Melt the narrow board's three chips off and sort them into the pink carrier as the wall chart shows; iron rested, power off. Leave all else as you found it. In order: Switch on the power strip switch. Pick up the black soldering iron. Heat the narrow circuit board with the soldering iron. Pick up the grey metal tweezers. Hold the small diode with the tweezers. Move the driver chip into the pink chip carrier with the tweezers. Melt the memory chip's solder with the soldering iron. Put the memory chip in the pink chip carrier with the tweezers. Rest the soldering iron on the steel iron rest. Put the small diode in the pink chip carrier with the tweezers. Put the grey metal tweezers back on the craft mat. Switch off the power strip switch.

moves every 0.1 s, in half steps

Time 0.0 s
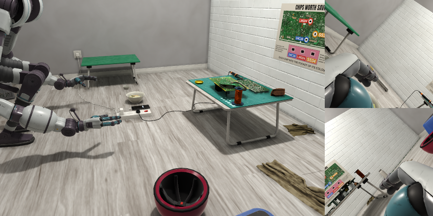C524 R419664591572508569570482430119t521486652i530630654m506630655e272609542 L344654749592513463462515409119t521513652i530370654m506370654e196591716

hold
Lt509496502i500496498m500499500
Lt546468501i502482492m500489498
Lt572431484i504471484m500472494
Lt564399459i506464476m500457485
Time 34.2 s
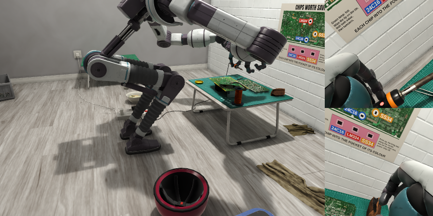C524 R643604625527594519596472503009t524537633i526579635m508554593e601545498 L641618737505600503401506489017t522462654i532424653m505424652e500569763

R509528599500534508500e556570643 L459480584510488495500
R507530603500534508500e544570652 L455484591513488493500
R507530603498534506500e534564653 L454484593514488494500
R507528603500534506500e522558651 L454484593513488493500
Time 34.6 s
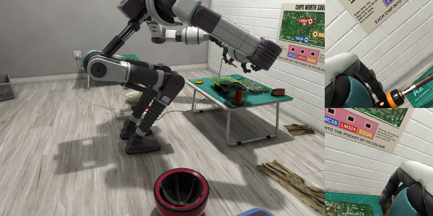C524 R645610645525596513596478480010t524537633i526579635m508554593e610558528 L632615755509599512402511481017t522462654i532424653m505424652e489563769

R507530603502534507500e510554650 L456484593513488493500
R507530603502534507500e502548647 L456484593514488494500
R507530603502534507500e494542647 L454484593514486494500
R507530603502534507500e486534644 L454484593513486493500
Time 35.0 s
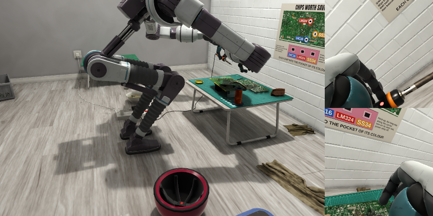C524 R647617666521597509589484457010t524537633i526579635m508554593e611569557 L623612775512597522405518473017t522462654i532424653m505424652e477556774

R510528602503534505500e478528642 L455484591513488493500
R510530602505534506500e473522640 L458486585512488495500
R508530601506534506500e467516638 L463486577512490495500
R508530601506534506500e461508637 L473488559509492497500
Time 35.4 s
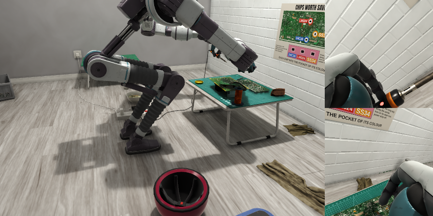C524 R648623686518598507577491436010t524537633i526579635m508554593e606573586 L615609794513594531409524467017t522462654i532424653m505424652e469549776

R508530601505534504500e457498637 L482494538507494498500
R508530601506534502500e463478639 L492496520
R507532597508532502500e475450635
R507532578508526502500e484442610
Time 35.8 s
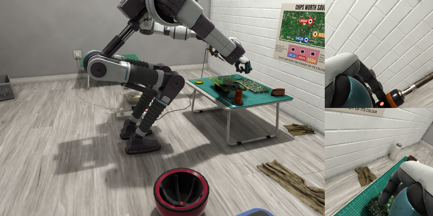C524 R650630707516599507559496420010t524537633i526579635m508554593e598569615 L612608799513593535410526465017t522462654i532424653m505424652e467547777

R506534554506518502500e487448582
R504536528504510501500e493468548
R503530509e502480520
R501518498e505492504
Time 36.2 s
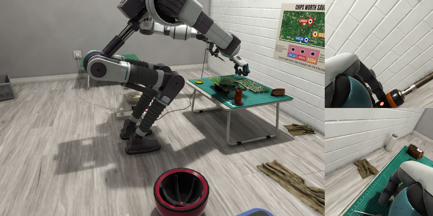C524 R651637714516599507552498414010t524537633i526579635m508554593e596561627 L612608799513593535410526465017t522462654i532424653m505424652e467547777

R500504500e503496499
hold
R500500500500500500500
hold
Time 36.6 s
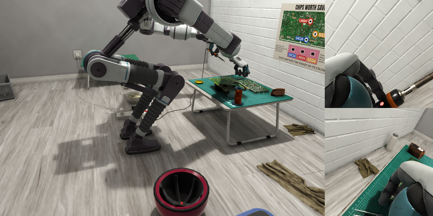C524 R651638714516598508552498415010t524537633i526579635m508554593e597560627 L612608799513593535410526465017t522462654i532424653m505424652e467547777

hold
hold
hold
hold
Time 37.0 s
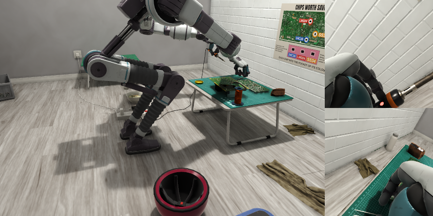C524 R651638714516598508552498415010t524537633i526579635m508554593e597560627 L612608799513593535410526465017t522462654i532424653m505424652e467547777

R501502504
R500506506
R498508508
R499508504
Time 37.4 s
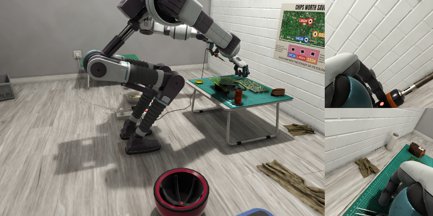C524 R650639715516598508552498415010t524537633i526579635m508554593e595560629 L612608799513593535410526465017t522462654i532424653m505424652e467547777

R499508502
R502510501
R500510500
R500508500
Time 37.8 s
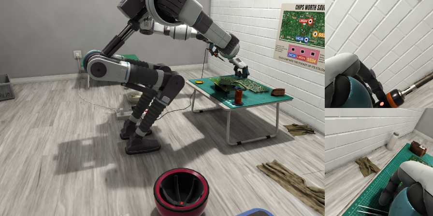C524 R651641716516598507552498414010t524537633i526579635m508554593e594561630 L612608799513593535410526465017t522462654i532424653m505424652e467547777

R500508500
R500508500
R500508500
R500508500
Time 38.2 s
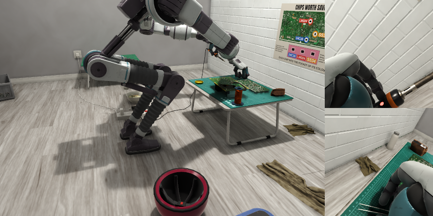C524 R651643716516598508552498415010t524537633i526579635m508554593e594561630 L612608799513593535410526465017t522462654i532424653m505424652e467547777

R500510500
R498510499
R500498500
hold
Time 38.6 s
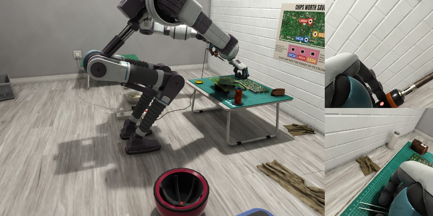C524 R650643716516598508552498415009t524537633i526579635m508554593e593562631 L612608799513593535410526465017t522462654i532424653m505424652e467547777

hold
hold
hold
hold
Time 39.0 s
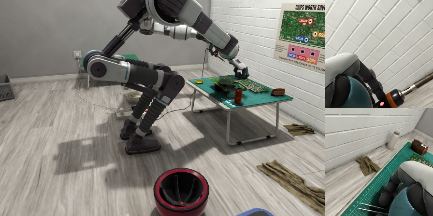C524 R651643716516598508552498415009t524537633i526579635m508554593e593562631 L612608799513593535410526465017t522462654i532424653m505424652e467547777

R498500499t500504500i500498500
Rt500506500i501495500
hold
Ri501495500
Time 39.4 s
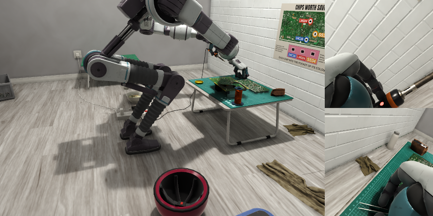C524 R650643716516598508552498415003t524542633i527575635m508554593e593562630 L612608799513593535410526465017t522462654i532424653m505424652e467547777

Rt499502500i500495500
Ri500495500
Rt500503500i500495500
Rt500504500i500495500
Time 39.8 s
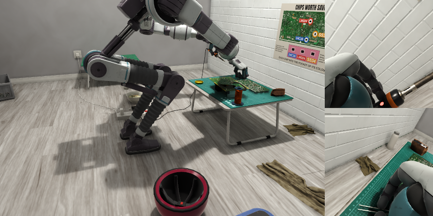C524 R650643716516598508552498415000t524544633i527570635m508554593e593562630 L612608799513593535410526465017t522462654i532424653m505424652e467547777

R500502500t501500500i500499500
Rt500500499i500499499m500500499
Rt501501498i501498498m500499496
R500502500t500502499
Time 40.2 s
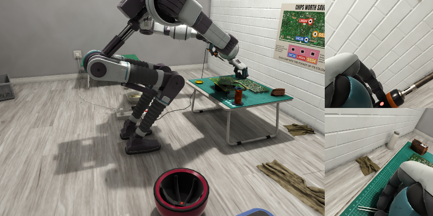C524 R650643716516598508552498415000t524545633i527568635m508554592e593562630 L612608799513593535410526465017t522462654i532424653m505424652e467547777

R500502500t500503499i500497499m500500496
R500502500m500500496
Rm500500496
Rt500502500m500500496
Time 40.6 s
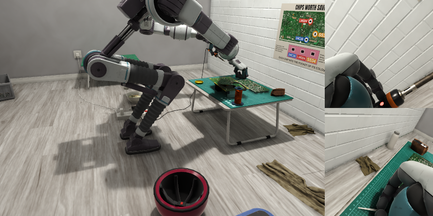C524 R650644716516598508552498415000t524546632i528567635m509554586e593562631 L612608799513593535410526465017t522462654i532424653m505424652e467547777

Rm500500496
Rm500500496
R500504500i500498499m500501497
hold
